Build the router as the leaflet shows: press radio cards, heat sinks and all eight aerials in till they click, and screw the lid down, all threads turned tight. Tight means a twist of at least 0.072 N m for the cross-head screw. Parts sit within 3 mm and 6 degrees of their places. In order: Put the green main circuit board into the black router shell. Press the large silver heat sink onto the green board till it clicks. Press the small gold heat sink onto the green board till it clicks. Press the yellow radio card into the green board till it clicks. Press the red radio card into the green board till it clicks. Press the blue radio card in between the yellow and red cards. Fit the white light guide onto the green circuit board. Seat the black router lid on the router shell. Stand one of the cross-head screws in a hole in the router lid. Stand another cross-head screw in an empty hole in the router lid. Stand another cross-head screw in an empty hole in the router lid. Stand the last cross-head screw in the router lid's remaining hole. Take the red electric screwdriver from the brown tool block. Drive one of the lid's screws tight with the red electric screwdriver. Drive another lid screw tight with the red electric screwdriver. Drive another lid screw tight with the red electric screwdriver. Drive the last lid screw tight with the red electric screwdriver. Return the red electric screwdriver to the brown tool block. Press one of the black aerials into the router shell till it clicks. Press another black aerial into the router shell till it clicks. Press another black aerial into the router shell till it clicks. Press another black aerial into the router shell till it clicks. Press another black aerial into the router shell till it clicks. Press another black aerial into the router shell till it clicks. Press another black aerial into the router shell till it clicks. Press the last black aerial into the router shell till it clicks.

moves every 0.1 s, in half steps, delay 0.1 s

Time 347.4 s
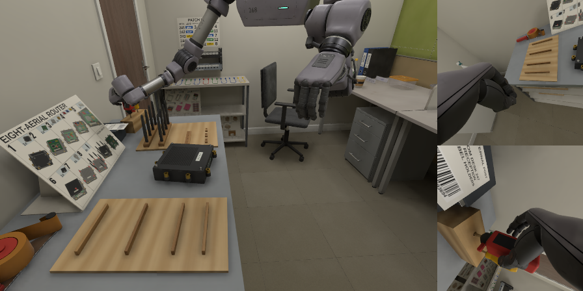C528 R376583539512552584401509509051t515512625i523577625m505579625r486580622l464584609e461535538 L553545380500600500576500565000t515459624i521449626m505450625r489449622l471448610e605545450

Rt500504500i500495500m500495500r500495500
Rt500499500i500495500m500495500r500495500
Ri500496500m500495500r500495500
Ri500495500m500495500r500495500
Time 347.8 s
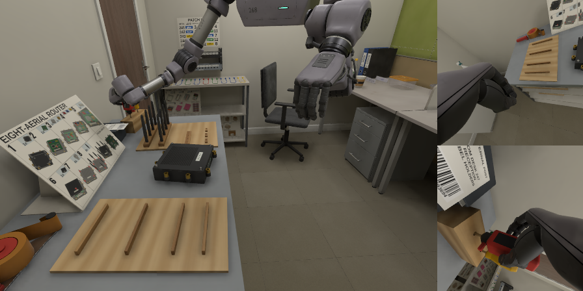C528 R376583539512552584401509509043t515514625i523571625m505572625r487574622l463588609e462535538 L553545380500600500576500565000t515459624i521449625m505450625r489449622l471448610e605545450

Ri500495500m500495500r500494500
Ri500495500m500495500r500494500
Ri500501500m500495500r500494500 Lt501496499i500503499
Rm500495500r501494500
